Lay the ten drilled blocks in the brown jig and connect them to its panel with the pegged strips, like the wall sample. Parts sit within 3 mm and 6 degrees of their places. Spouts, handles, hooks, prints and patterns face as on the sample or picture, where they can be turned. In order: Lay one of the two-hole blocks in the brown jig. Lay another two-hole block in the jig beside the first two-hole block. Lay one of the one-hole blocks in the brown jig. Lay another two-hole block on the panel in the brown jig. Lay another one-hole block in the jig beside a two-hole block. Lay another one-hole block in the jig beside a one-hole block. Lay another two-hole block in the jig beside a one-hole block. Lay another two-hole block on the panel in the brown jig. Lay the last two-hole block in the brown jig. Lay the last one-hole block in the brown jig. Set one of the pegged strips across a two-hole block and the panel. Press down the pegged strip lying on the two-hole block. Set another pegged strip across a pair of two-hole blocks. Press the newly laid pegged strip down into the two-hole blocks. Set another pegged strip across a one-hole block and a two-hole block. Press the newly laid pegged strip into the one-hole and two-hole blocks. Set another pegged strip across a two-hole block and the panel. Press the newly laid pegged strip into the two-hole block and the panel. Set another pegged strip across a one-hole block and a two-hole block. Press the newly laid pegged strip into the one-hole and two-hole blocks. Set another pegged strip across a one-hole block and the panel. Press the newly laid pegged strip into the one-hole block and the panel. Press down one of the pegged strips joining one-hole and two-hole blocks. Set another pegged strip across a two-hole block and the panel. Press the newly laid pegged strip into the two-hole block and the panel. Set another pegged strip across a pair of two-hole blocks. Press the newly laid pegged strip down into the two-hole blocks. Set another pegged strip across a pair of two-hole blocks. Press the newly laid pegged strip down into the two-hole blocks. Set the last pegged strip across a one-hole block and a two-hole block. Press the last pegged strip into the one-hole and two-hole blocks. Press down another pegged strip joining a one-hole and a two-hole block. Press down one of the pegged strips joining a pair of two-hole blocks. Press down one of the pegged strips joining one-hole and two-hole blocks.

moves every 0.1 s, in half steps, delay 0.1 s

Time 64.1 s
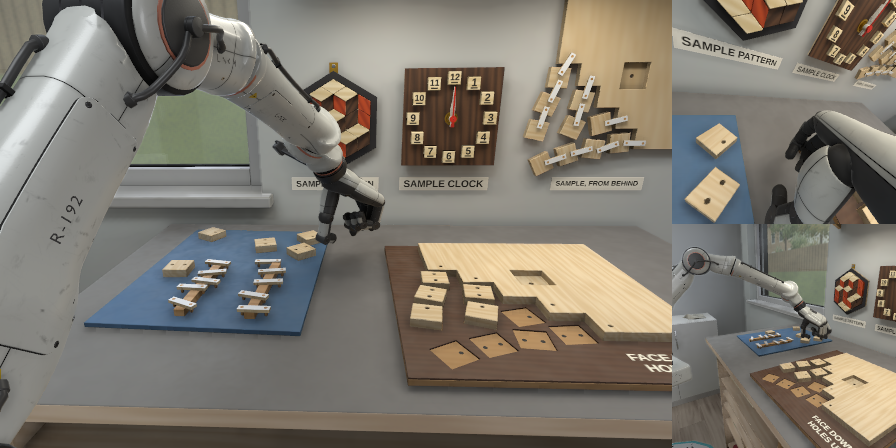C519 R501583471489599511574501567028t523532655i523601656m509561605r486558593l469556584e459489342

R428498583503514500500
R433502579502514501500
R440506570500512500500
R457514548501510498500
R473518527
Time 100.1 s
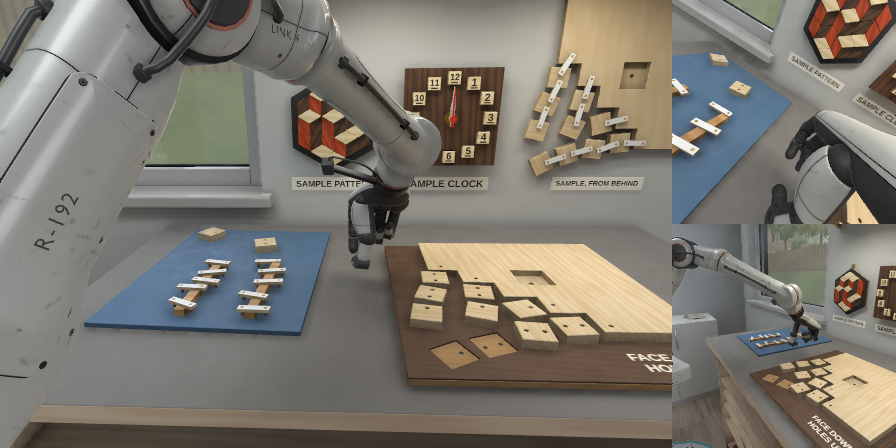C519 R504583444483599499492500600028t524532655i524601656m509562605r486557594l470555585e470484330

R414498567503492500500
R415496566503494500500
R415498566503494500500
R417498567503492500500
R416498569502492501500
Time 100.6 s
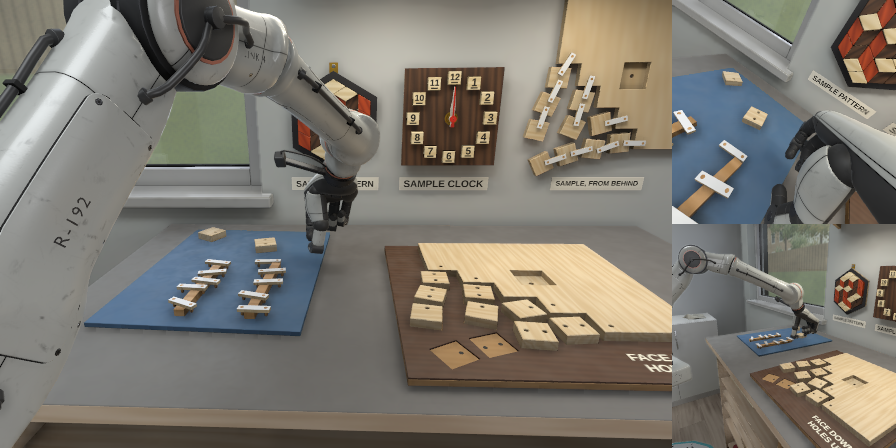C519 R481583463484599498485499599028t524532655i524601656m509562605r486557594l470555585e464490341

R418498566501492498500
R417498564503494500500
R421502562503494500500
R431506555503494500500
R452514539503496500500
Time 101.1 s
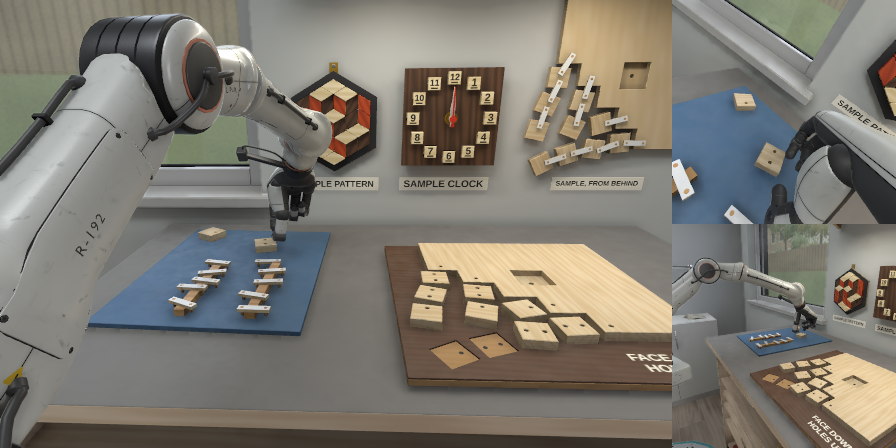C519 R459584480485599496478500598028t524532655i524601656m509562605r486557594l470555585e458500353

R473516522502498501500
R488510509
R497502500
R501498496503500500500
hold
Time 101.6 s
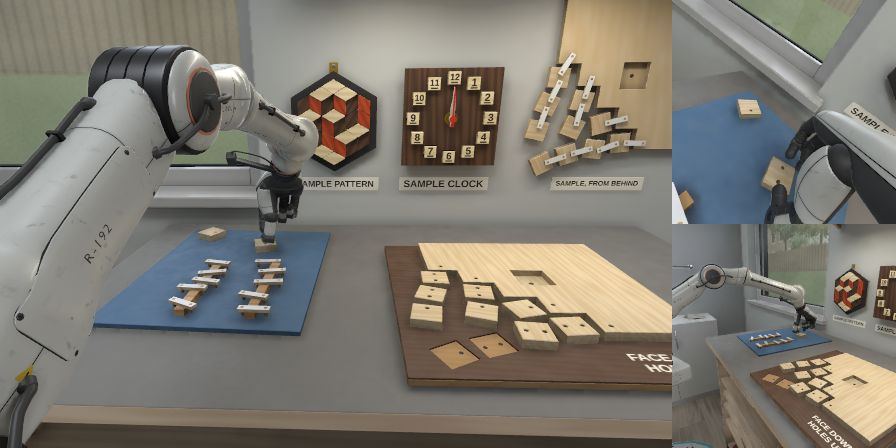C519 R456587483485599497477500597028t524532655i524601656m509562605r486557594l470555585e457503355

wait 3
R501496496
hold
hold
R500498497
hold
hold
R499504504
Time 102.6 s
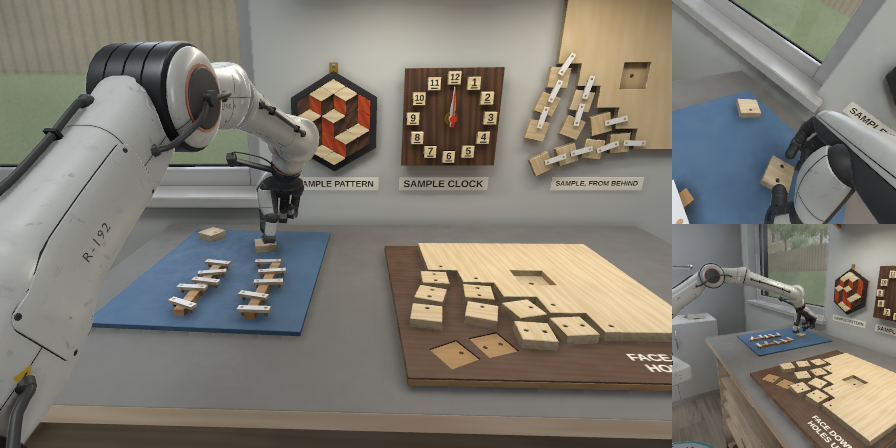C519 R456586483485599497477499597028t524532655i524601656m509562605r486557594l470555585e457502355

R498510509
R498514506499500502500
R499512502
R501510498
R500506497
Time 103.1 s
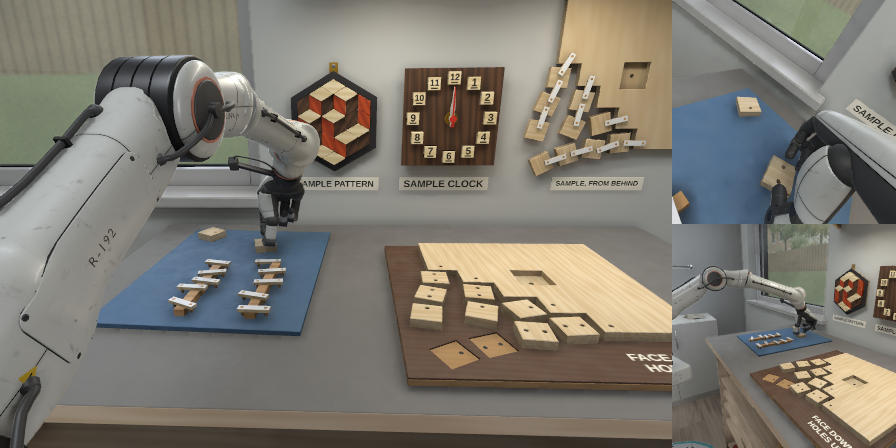C519 R456589485484599496477500597028t524532655i524601656m509562605r486557594l470555585e457506357

hold
hold
hold
Rt500507500i500495500
hold
Ri500495500
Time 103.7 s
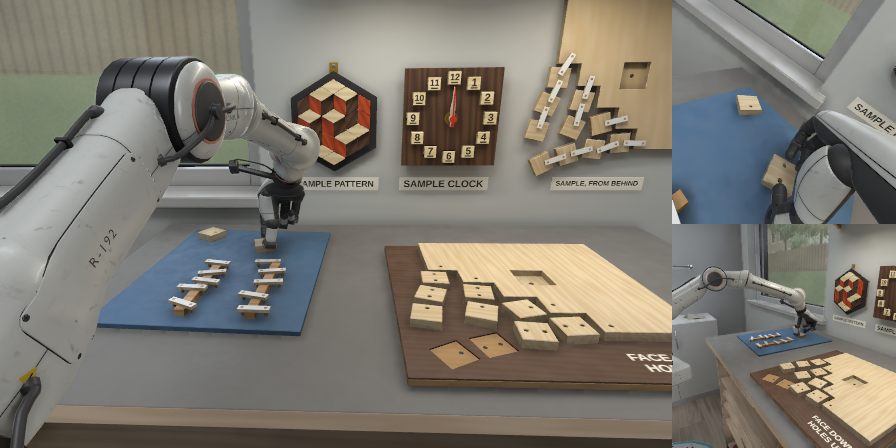C519 R456590485484599497477500597024t524535655i523599657m509562605r486557594l470555585e457506357

Rt500501499i500498499r500500499
Rt501504498i501495498m500500497r500500497l500501498
Rt501508497i502492497m500499495r500500496l501500496
Rt501509497i502491497r500500496l501501496
Ri501491497m500500495r500500496l501501496
Rm500500495r500500496l501501496
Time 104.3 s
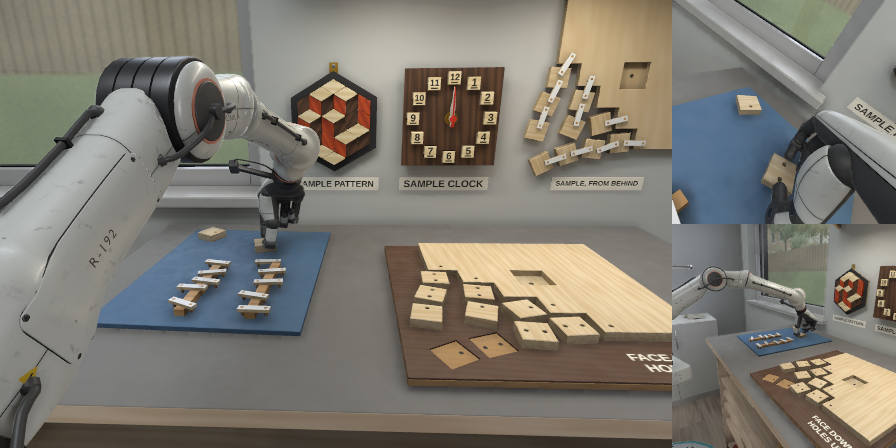C519 R456590485484599497477500597024t524535655i524599657m509561600r486557589l470556580e457506357

Rr500500496
Rm500500496r500501496l500501497
R500488497m500500496r500501496l500501497
R501470496500502500500
R515452484501510498500m500501496r499501496l500501497
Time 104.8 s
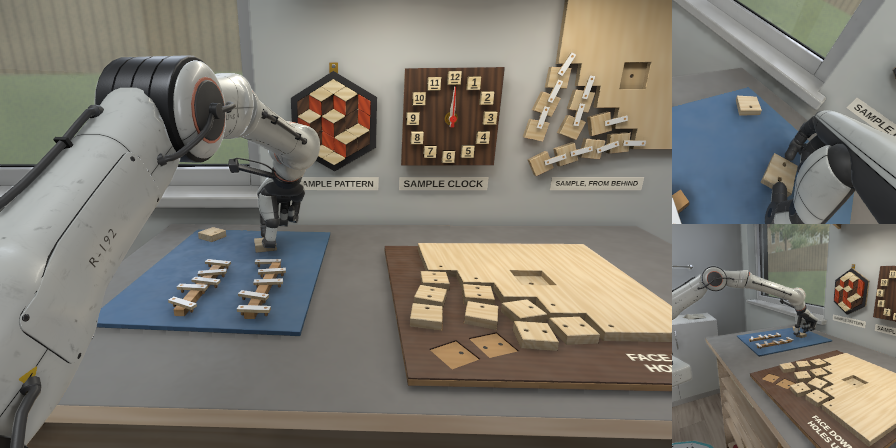C519 R456588484484599497478500597024t524535655i523599657m509561593r486558583l470558575e457505356

R539446460501520498500
R561456436500528500500
R572472421500530500500m500502498r500502498l500501499
R574490418500530500500
R577496418498532499500
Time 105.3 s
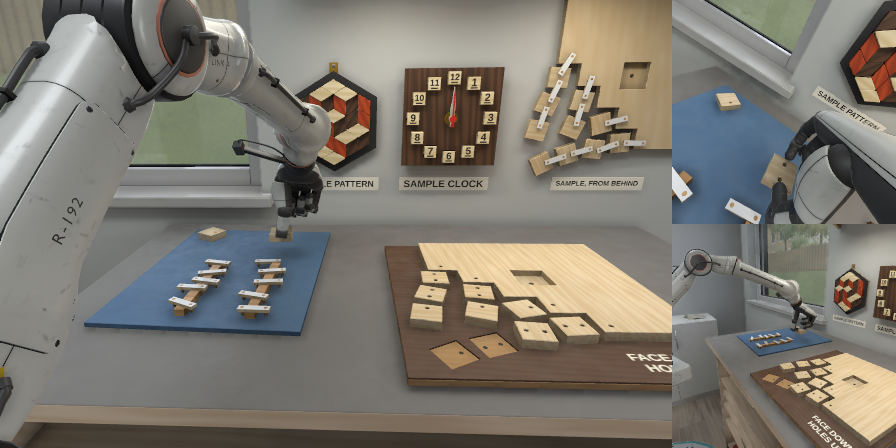C519 R470579471484599501499498600025t524535655i523599657m509564589r486559580l469559573e458490344

R578498416497532500500
R577498418497532500500
R579500415498532499500
R578500416497532498500
R577498418497532498500
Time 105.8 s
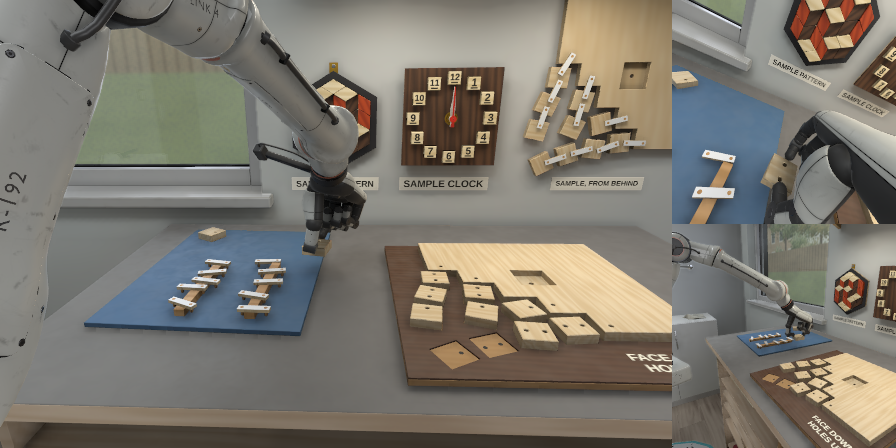C519 R493579447484598507533498594025t524535655i523599657m509564589r486560580l469560572e459476323

R581498416497532498500
R578498416498532499500
R578500416497532500500
R577500418496532499500
R580500418497532498500
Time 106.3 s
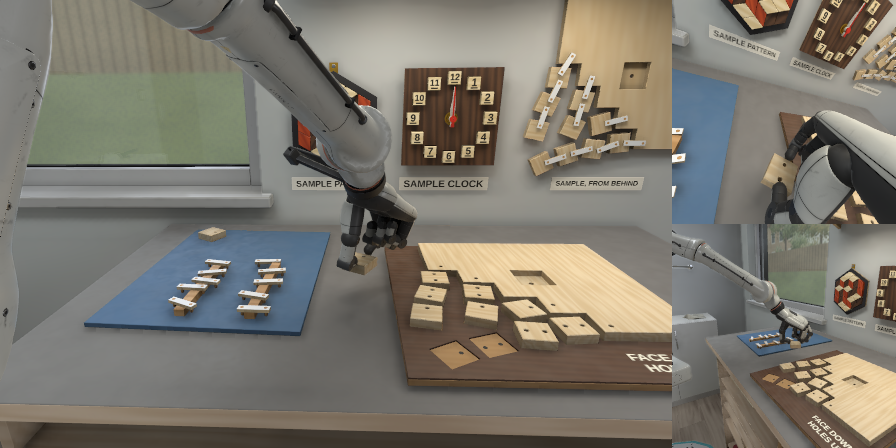C519 R515579425486598511560499580025t524535655i523599657m509564589r486560580l469560572e458471311

R580500418497532498500
R578500419497532498500
R577500421497532498500
R580498418497532498500
R580500418498532499500
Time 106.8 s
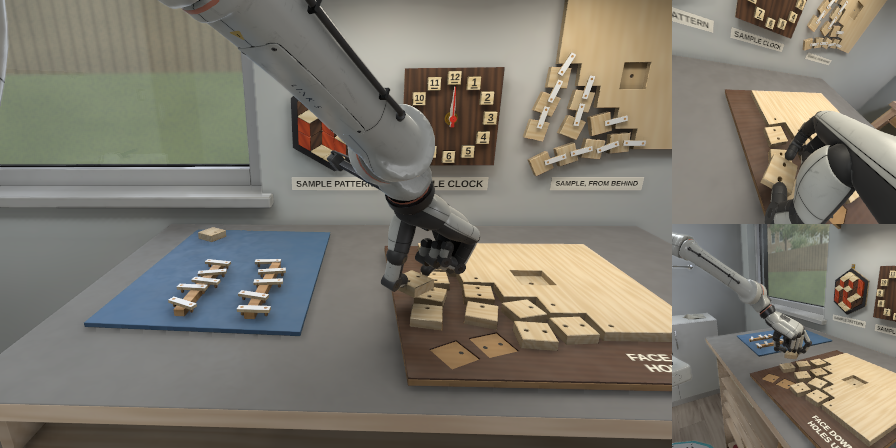C519 R536579404490598514581499559025t524535655i523599657m509564589r486560580l469560572e458469303

R581498416498534499500
R577504421496532499500
R569508427497530498500
R556518442497526498500
R535526462497518498500
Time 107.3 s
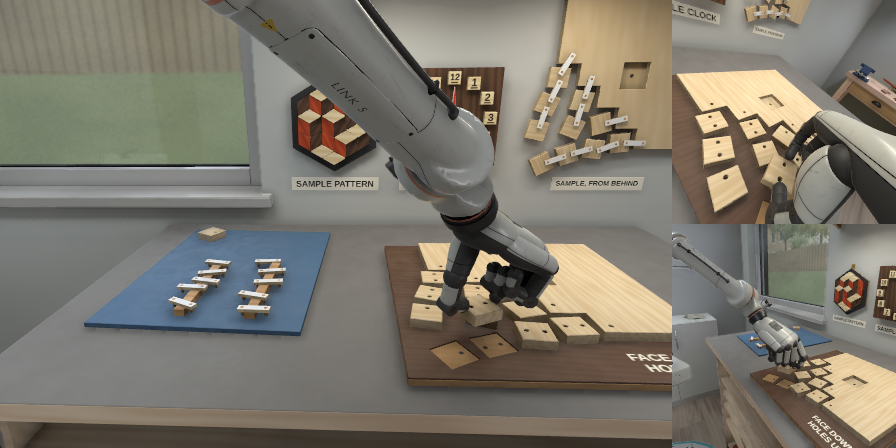C519 R555581384494598517594500533025t524535655i523599657m509564589r486560580l469560572e460469300

R519522482497510498500
R507510495
hold
hold
hold
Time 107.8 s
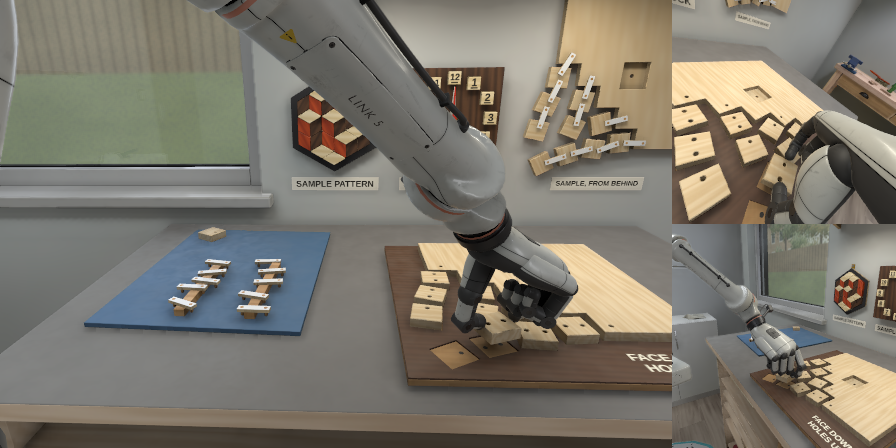C519 R558584382496599515596499529025t524535655i523599657m509564589r486560580l469560572e462469301

hold
hold
R497500500
hold
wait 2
R498512499502500501500
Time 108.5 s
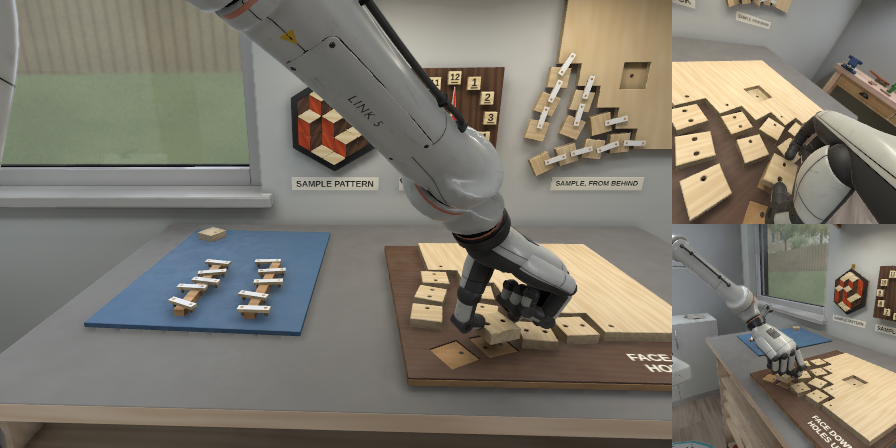C519 R558585382496599515596499529025t524535655i523599657m509564589r486560580l469560572e462469302

R500524497503498502500t499509497r499501499
R500524497
R498514499
R497508500
R498506499
